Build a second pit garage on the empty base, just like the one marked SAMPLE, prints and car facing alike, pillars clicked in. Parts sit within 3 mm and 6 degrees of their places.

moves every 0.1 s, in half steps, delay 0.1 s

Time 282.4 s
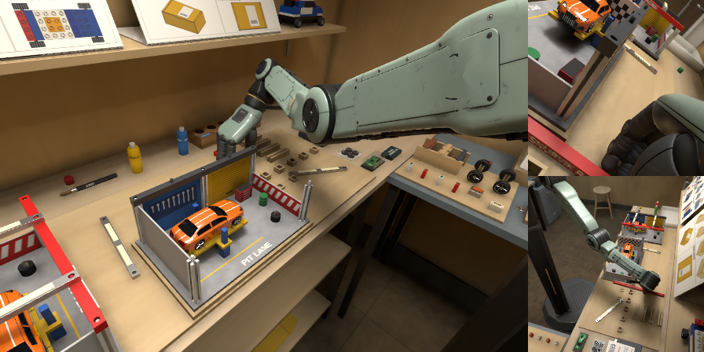C535 R490617427500600500429500429016t520539649i531575650m508573650r486549579e536551371

Rt499506499i500495500m500497499
Rt499501499i500495500m500500499
Rt500507498i500498499m499496498
R500502500t501516495i499495498m499491497r500500498
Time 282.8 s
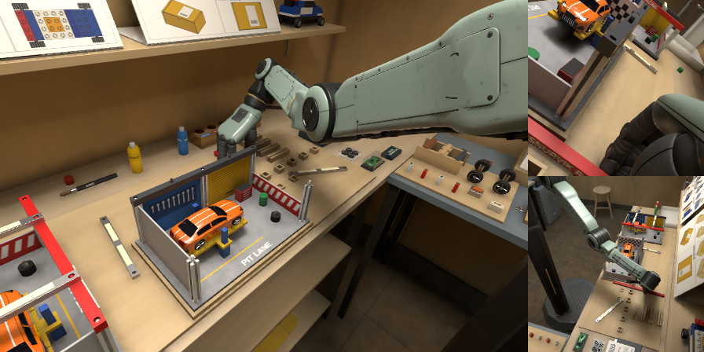C535 R490617427500600500429500429011t520540649i531570650m509571650r486549579e536550371

R500500500t502526491i498491496m499487495r500500496
R500488500t503529489i498489495m499487494
R500478500t503527490i498489496r500500497
R500482500r500500497
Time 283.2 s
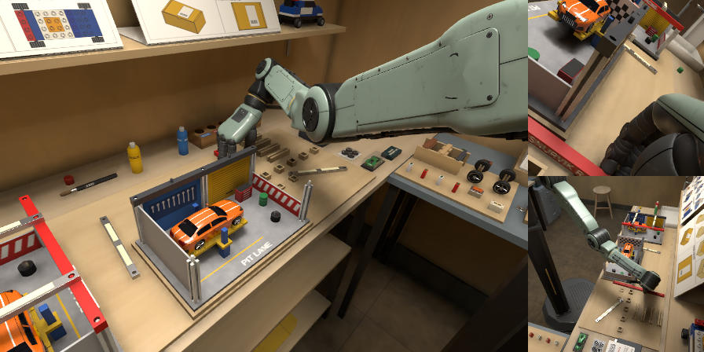C535 R490616427500600500429500429008t520542649i531570650m508569650r486549576e536550371

Rr500500497
Rr500501497
R500498500r500501497
hold
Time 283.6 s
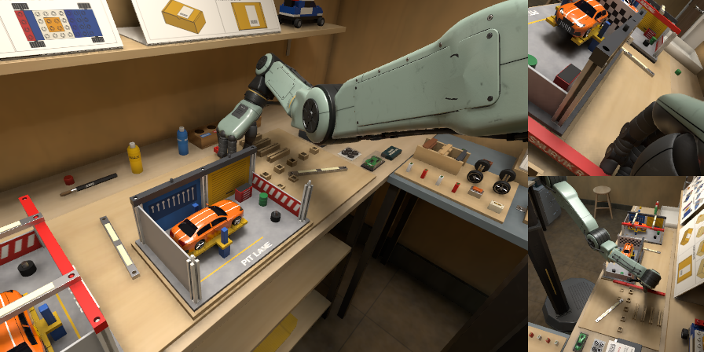C535 R490614427500600500429500429008t520542649i531570650m508569650r486549572e536551371

Rr500501497
R499492498
R500482500e500482500
R500470500i498488495r500501498e501464502
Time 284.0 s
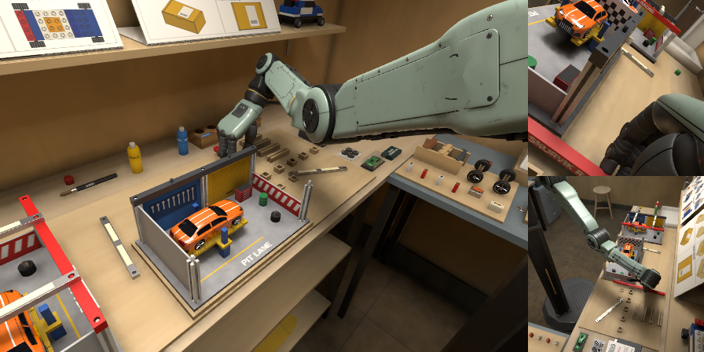C535 R490614427500600500429500429008t520542649i531570650m508569650r486550569e536551371

R500458500e500456500
R501450497e500460500
R502448499e500460500
R500454500e500458500
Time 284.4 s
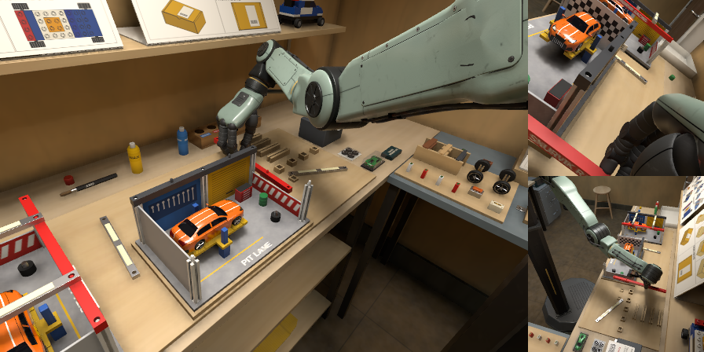C535 R490605427500600500429500429008t520542649i531570649m508569650r486552567e536543371

R500456500e500456500
R500458500e500456500
R500458500e500458500
R500460500e500460500
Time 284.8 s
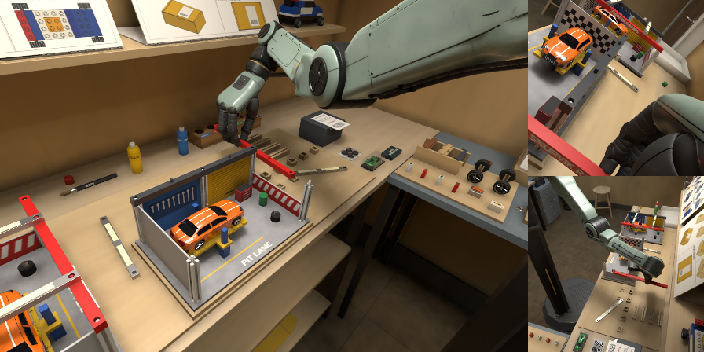C535 R490594427500600500429500429008t520542649i531570649m508569650r486552567e536533371

R500462500e500460500
R499460498e500460500
R499458498e500458500
R500458500e500456500
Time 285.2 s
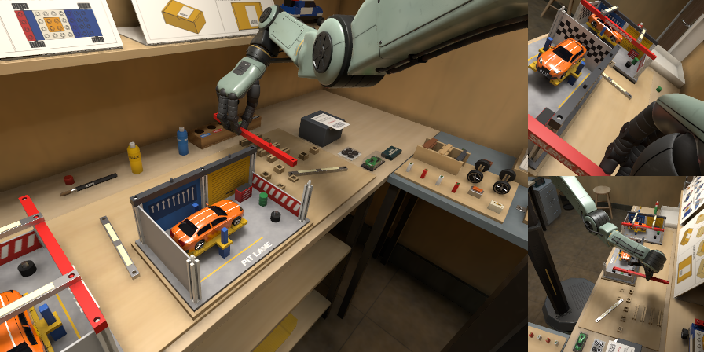C535 R490587427500600500429500429008t520542649i531570649m508569650r486552567e536524371

R502458499e501458502
R502462499e500458500
R500470500e501456502
R500480500e499468503
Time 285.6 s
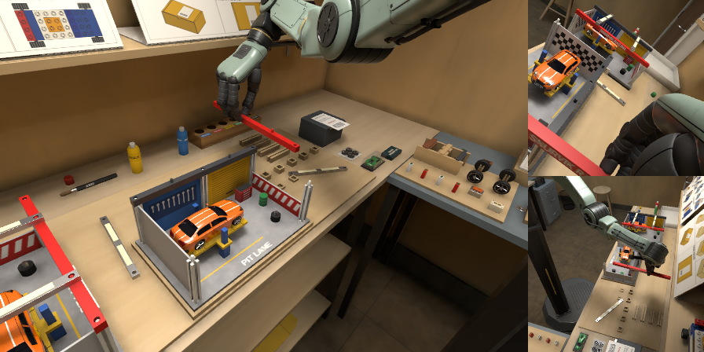C535 R491577427500600500429500429008t520542649i531570649m508569650r486552567e536515371

hold
hold
hold
hold
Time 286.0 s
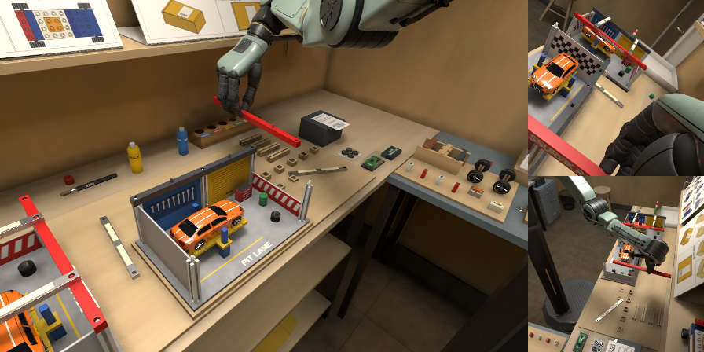C535 R491574427500600500429500429008t520542649i531570649m508569650r486552567e536511371

R504496489500506500500
R507494477500514500500
R512498465500520500500
R515500457498524501500
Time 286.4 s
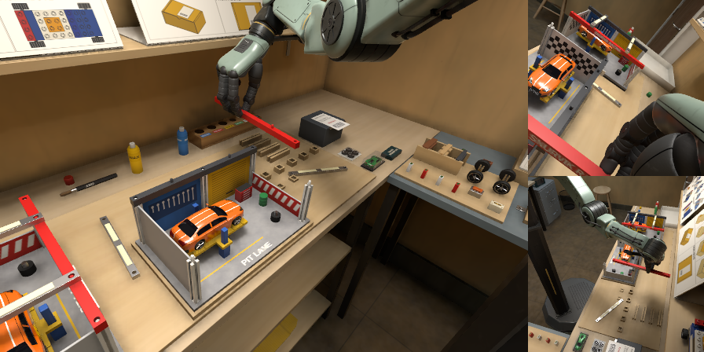C535 R491574425500600500427500432008t520542649i531570649m508569650r486552567e538517367

R515504453498528501500
R519504451498532501500
R520506448498534501500
R520506444498534501500
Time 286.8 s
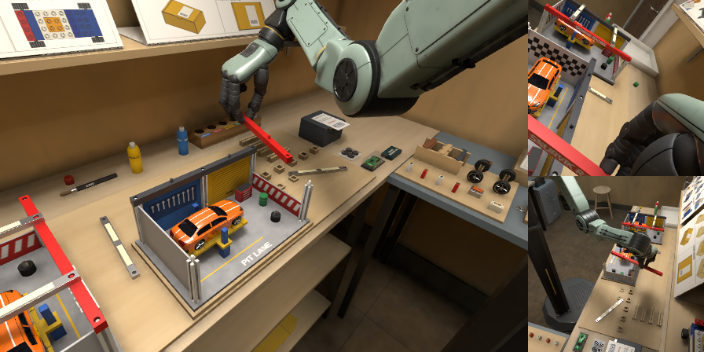C535 R495574415499600500413500450008t520542649i531570649m508569650r486552567e544533354

R521506441498534501500
R521506441498536501500
R520506444498536501500
R520506444498534501500
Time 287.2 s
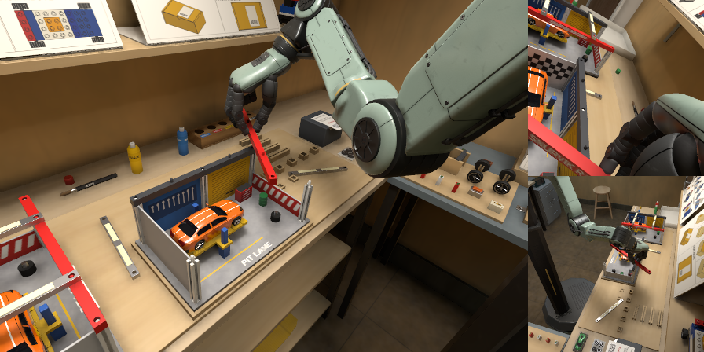C535 R499575402499600500403499475008t520542649i531570649m508569650r486552567e551545336

R521506443497534499500
R520506444498536501500
R520506444500536500500
R519506442500534500500
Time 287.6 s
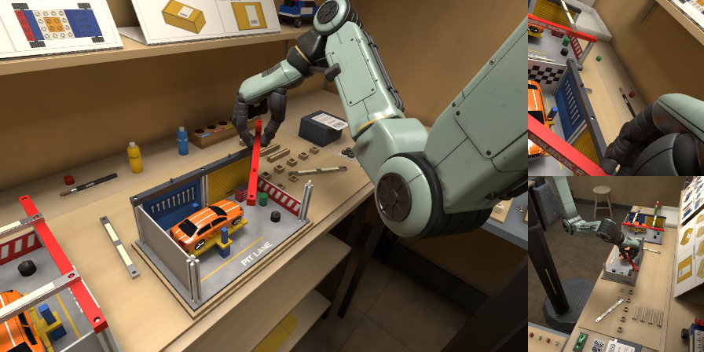C535 R503577390498600500400498503008t520542649i531570649m508569650r486552567e556553318

R519506442498534501500
R521506443498534501500
R521506443500534500500
R520506444500536500500
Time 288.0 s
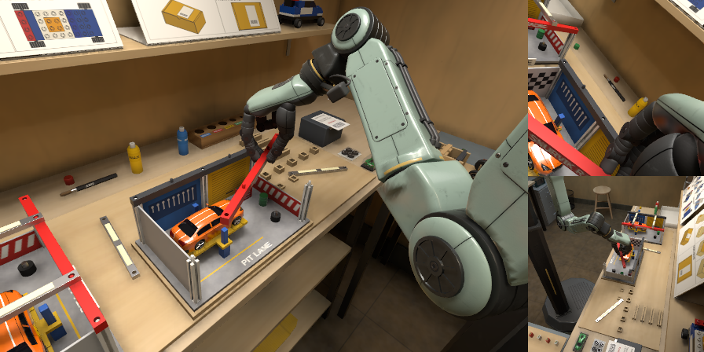C535 R508578377497600500404498529008t520542649i531570649m508569650r486552567e562557298

R520506444500536500500t502526490i497487495
R520508444500534500500
R519508447500532500500
R516510455500528500500
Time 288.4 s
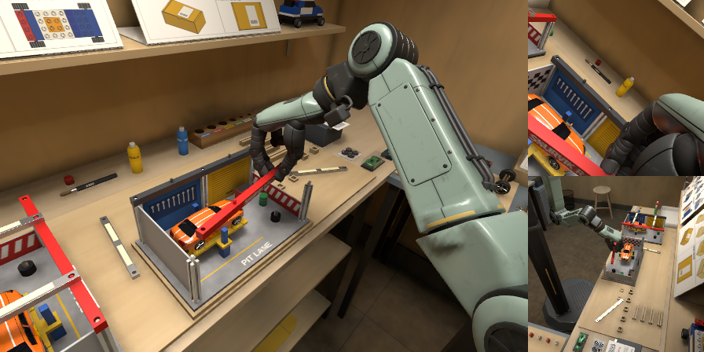C535 R512579365497600501416497554008t520542649i530570649m508569650r486552567e568556277

R511514468500520500500
R505520482500510500500
R502520495
hold
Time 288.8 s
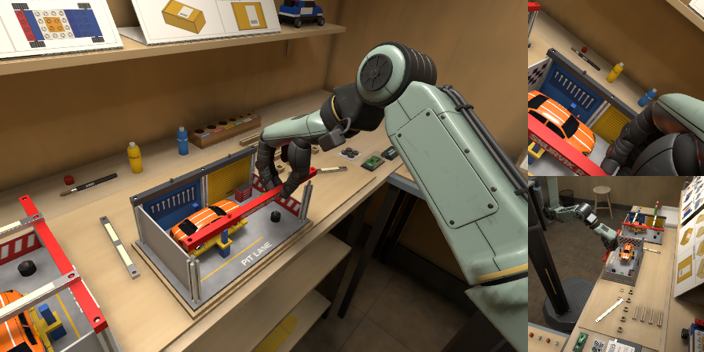C535 R515582358497600502425497566008t520542649i530570649m508569650r486552567e574554265

R500502500
hold
hold
R500500500
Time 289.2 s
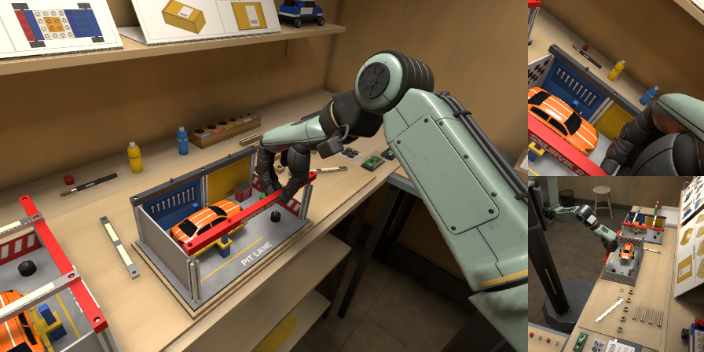C535 R515584357498600502426497567008t520542649i530570649m508569650r486552567e575553265

R498504501497498499500
R499506503496498497500
R499504503
R500504500
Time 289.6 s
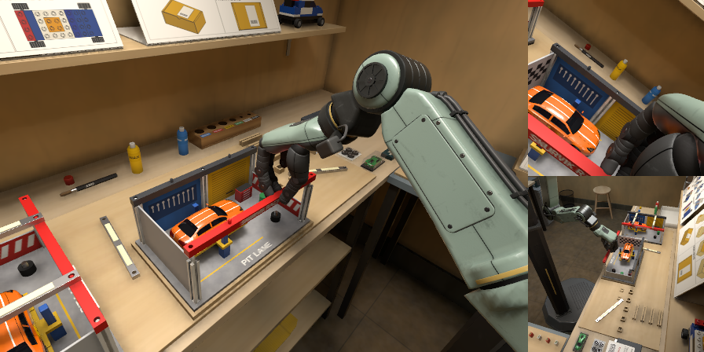C535 R515585357499600500425499566008t520542649i530570649m508569650r486552567e574554266

R499508498
R499512498
R500512500
R500510500
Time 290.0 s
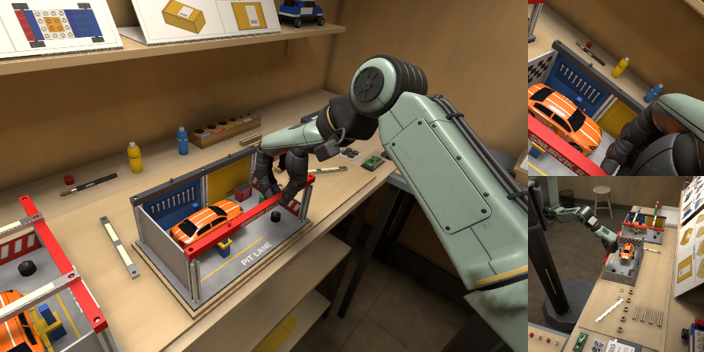C535 R515586357499600500425499566008t520542649i530570649m508569650r486552567e574554266

R500510500
R500510500
hold
hold
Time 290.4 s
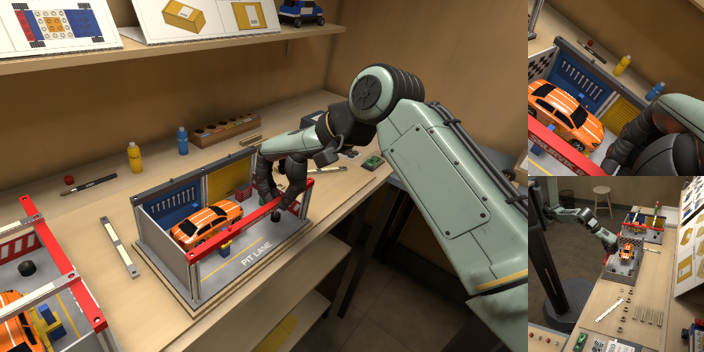C535 R515589358499600500425499566008t520542649i530570649m508569650r486552567e575554265

R500502500t500515495i499493497m500493497
R500500500t500501500i500499500m500499500
Rt500499500i500501500m500501500
hold
Rt500500499i500501500m500501500
Rt500500499i500501500m500501500
Rt500496500i500505500m500505500
Rt500492500i500509500m500510499r500498505
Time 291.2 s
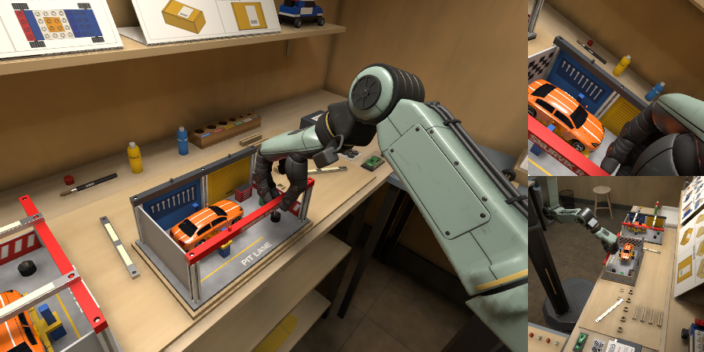C535 R515589358499600500425499566013t520540649i530572650m508571650r486552567e575554265

R500498500m500508499r500499506
R500490500t500496500i500504500m500504500r500500508
R500482500i501500500r500499507
R500482500t500501500i500499500
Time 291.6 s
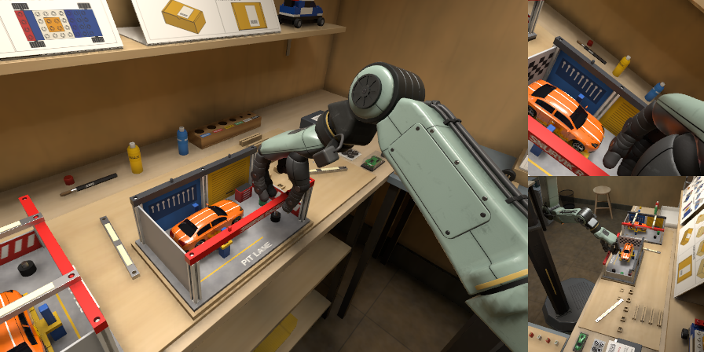C535 R515588357499600500425499566028t519532649i530580650m508580650r486550573e574554265

R500486500r500498504
hold
hold
hold
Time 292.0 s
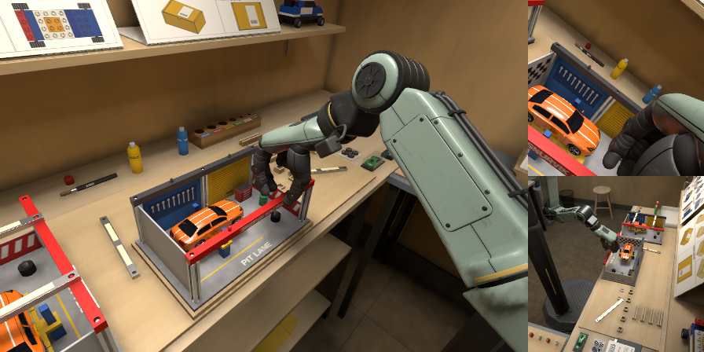C535 R515585358499600500425499566027t519533649i531579650m508580650r486549579e574554266

R500492500
R500484500
R500484500
R500486500
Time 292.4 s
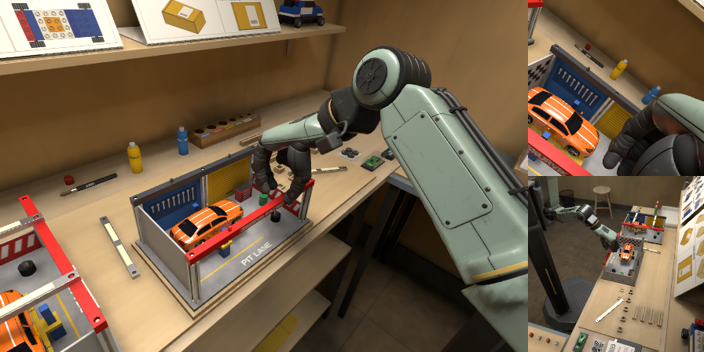C535 R515583357499600500425499566027t519533649i530579650m508580650r486548579e574554267

hold
hold
hold
Rt500498500i500502501m500499499
Rt500489502i499513503m499490493
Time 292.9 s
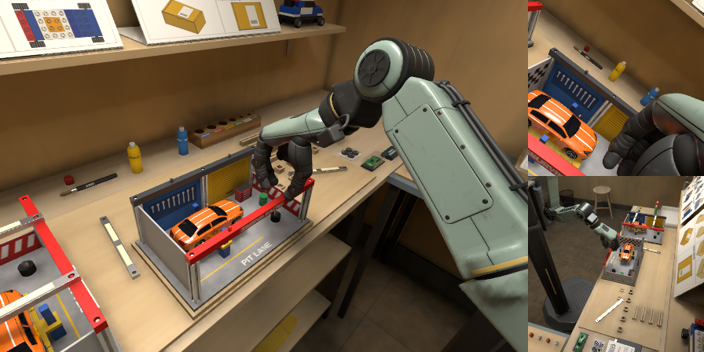C535 R515581357499600500425499566027t519533649i530579650m508580650r486548579e574554267

Rt499473503i496527503m498478473
Rt500462500i493537499m499476455
Rt501466497i494531496m502484455
Rt501479496i493519496m502496469
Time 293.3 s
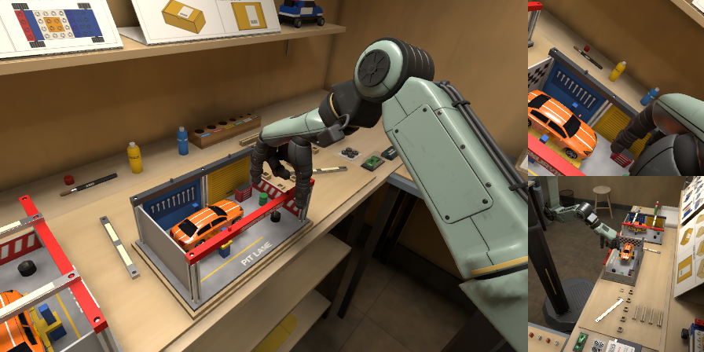C535 R515581357499600500425499566063t519501651i525613652m508554613r486548579e574554267

Rm500500486
Rm500500494
hold
R501494502t500504501i500497501
